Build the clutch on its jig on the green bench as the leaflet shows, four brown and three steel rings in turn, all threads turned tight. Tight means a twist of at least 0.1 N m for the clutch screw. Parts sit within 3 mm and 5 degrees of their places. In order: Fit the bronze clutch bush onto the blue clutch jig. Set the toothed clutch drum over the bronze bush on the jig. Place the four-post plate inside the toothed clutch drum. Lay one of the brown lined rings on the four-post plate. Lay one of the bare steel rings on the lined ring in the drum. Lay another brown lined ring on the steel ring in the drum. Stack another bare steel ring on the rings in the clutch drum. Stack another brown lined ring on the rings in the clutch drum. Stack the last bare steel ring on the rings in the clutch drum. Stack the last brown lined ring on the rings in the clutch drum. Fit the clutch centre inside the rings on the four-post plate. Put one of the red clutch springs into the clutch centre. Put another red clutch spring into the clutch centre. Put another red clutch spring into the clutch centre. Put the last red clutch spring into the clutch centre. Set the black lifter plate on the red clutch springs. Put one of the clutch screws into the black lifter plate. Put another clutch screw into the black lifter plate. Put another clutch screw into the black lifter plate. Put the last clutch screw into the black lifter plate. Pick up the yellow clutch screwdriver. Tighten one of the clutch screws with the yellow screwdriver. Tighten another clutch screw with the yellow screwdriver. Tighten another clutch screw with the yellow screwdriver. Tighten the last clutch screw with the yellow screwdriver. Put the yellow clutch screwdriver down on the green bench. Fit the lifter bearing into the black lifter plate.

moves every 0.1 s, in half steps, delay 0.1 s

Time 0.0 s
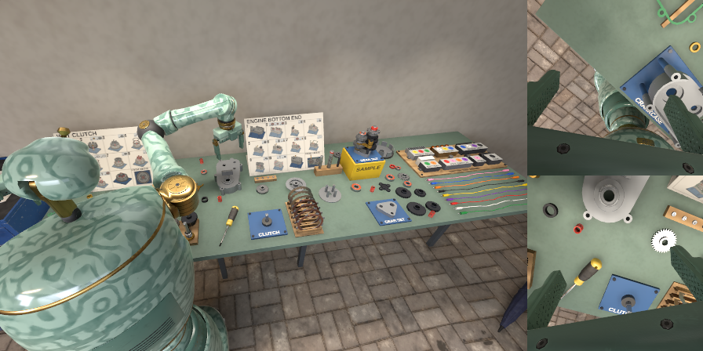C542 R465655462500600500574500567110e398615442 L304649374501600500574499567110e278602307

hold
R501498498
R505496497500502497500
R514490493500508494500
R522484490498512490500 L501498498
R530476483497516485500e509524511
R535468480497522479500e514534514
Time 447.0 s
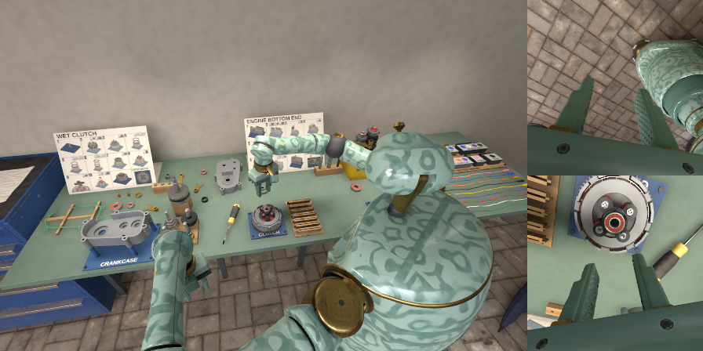C542 R501670418499600498423498436036e571629440 L456675324509599496585495553044e471627256

R486424530
R493456518
R498482509
hold
hold
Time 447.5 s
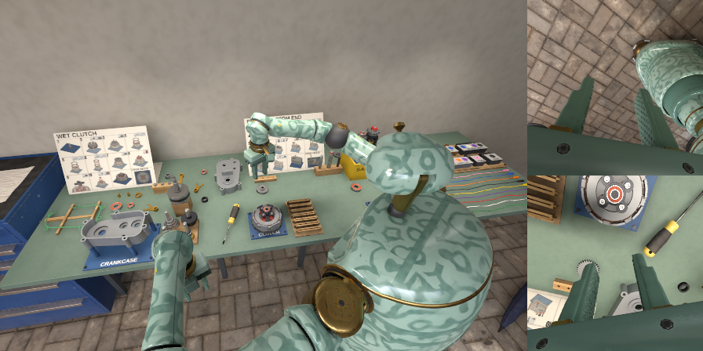C542 R498656424500600498423499436036e569616437 L456675324509599496585495553044e471627256

hold
hold
hold
R502500501
hold
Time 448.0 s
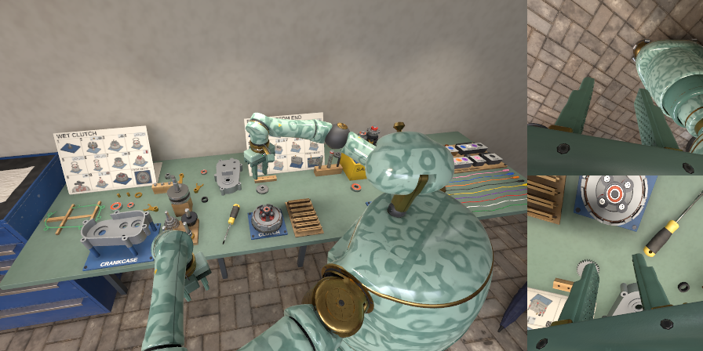C542 R498656424500600498423499436036e569617437 L456675324509599496585495553044e471627256

hold
hold
hold
hold
hold
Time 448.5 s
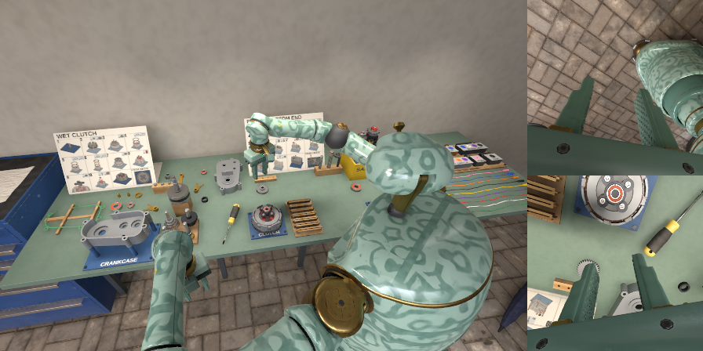C542 R498657424500600498423499436036e569617437 L456675324509599496585495553044e471627256

done
